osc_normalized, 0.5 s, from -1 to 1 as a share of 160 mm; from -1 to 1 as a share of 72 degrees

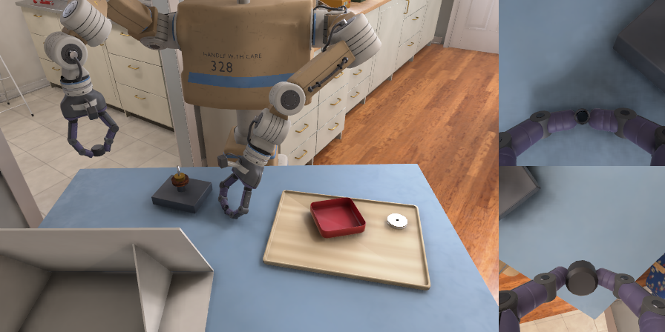R 491 -294 151, 0 0 -100, 66 -75 0, 22, tips 0 -20 145, 0 19 146. L 525 9 4, 32 -46 -83, -82 -57 0, 8, tips 0 13 130, 0 -11 131. Base. Camera 1201 187 609, -81 -14 -56, -13 99 -5

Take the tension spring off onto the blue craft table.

[0.000, 0.000, 0.000, 0.000, 0.000, 0.000, 0.89, 0.000, 0.000, 0.000, 0.000, 0.000, 0.000, 0.001, 0.002, 0.052, 0.000, 0.000, 0.000, 0.54, 0.000, 0.062, 0.005, 0.000, -0.075, 0.007, 0.000, 0.000, 0.000]
